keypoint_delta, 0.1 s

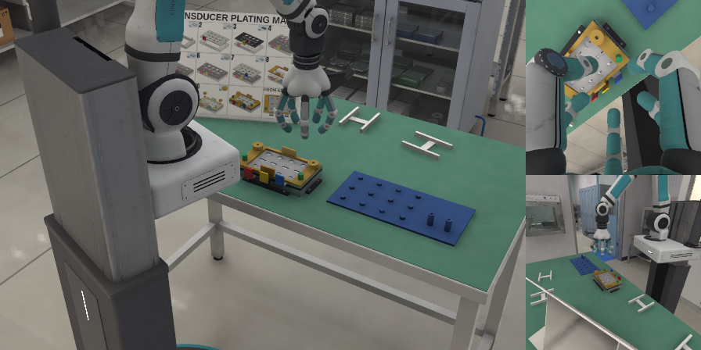R 90 740 1310, 1 100 1, -66 1 -75, 62, tips 0 -40 147, 37 -12 147, 23 31 147, -22 32 146, -37 -12 146. Base. Camera 919, 0 56 83, 100 1 0

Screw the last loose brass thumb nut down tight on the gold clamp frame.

R497494496514501516485500483t500488500i512497500m507510500r492510500l488496500 B500500500
